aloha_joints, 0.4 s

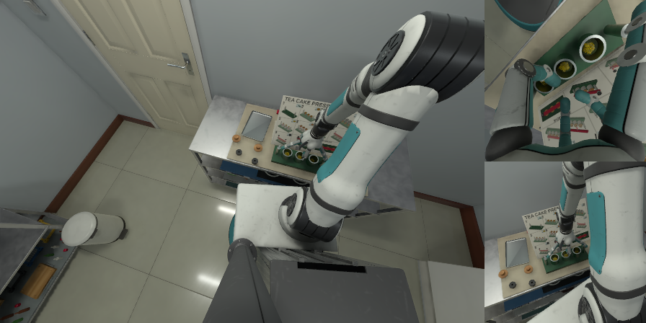R joints 18 26 131 0 23 -2, 426 -119 155, 0 0 -100, 96 -28 0, 34, tips 0 -25 132, 113 -37 129, 15 20 133, -14 20 132, -113 -36 129. Torso joints 797. Base. Camera 0 190 919, 40 2 -91, 6 -100 0
[0.316, 0.456, 2.284, -0.004, 0.398, -0.028, 0.21, 0.000, -0.025, 0.132, 0.113, -0.037, 0.129, 0.015, 0.020, 0.133, -0.014, 0.020, 0.132, -0.113, -0.036, 0.129, 0.797, 0.000, 0.000, 0.000]

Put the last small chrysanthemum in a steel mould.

[0.315, 0.445, 2.284, -0.005, 0.411, -0.027, 0.21, 0.000, -0.025, 0.132, 0.113, -0.037, 0.129, 0.014, 0.019, 0.133, -0.014, 0.020, 0.132, -0.113, -0.036, 0.129, 0.797, 0.000, 0.000, 0.000]
